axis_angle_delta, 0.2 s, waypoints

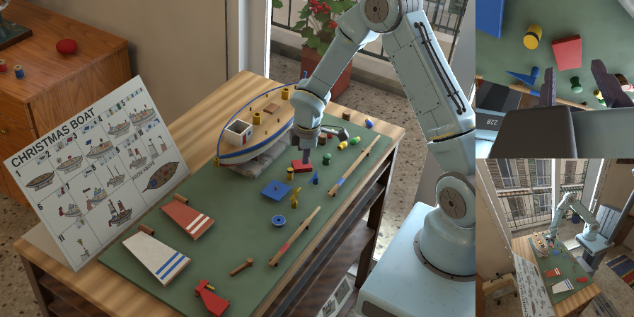R 494 -118 63, -1 0 -100, 67 -74 0, 48. Base. Camera -31 942 1054, 44 -62 -65, -82 -57 0

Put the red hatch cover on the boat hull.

position: 0.0 0.1 -0.9; rotation: 0.22 -0.91 -0.35 0.1
base: 0.0 0.1 0.0
